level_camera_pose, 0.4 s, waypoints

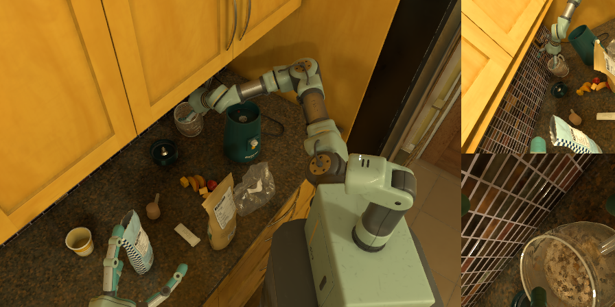R -156 1033 1077, -58 59 57, 54 79 -27, 128, tips 0 -71 146, 61 35 146, -64 38 146. L -162 689 301, 21 7 98, 96 20 -22, 142, tips 0 82 147, 71 -41 147, -71 -41 147. Base. Camera 2105, 1 78 62, 100 -1 0
R461758519442559557554579473128t500500500i500500500m500500500 L459672325521507598596520478142t500500500i500500500m500500500 B500500500

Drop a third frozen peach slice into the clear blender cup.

R463753512447564556553576463126t500500501m502497500
